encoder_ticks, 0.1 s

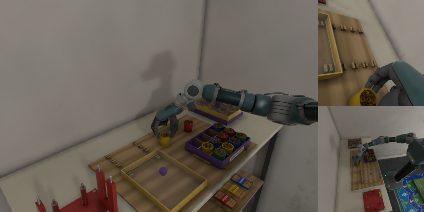R joints 59 34 -54 74 70 -62 -17, 675 -122 908, 0 0 -100, 71 70 0, 38, tips 15 20 125, 24 72 126, 6 73 125, -10 40 66, -22 39 59. Torso joints 709. Base. Camera 138 457 1412, 64 -64 -43, -70 -71 2
2721,2432,1431,2889,2845,1342,1857,38,15,20,125,24,72,126,6,73,125,-10,40,66,-22,39,59,709,0,0,2048

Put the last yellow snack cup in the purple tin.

2729,2434,1433,2894,2847,1332,1861,22,15,20,124,24,66,126,6,73,124,-10,40,66,-21,39,59,709,0,0,2048
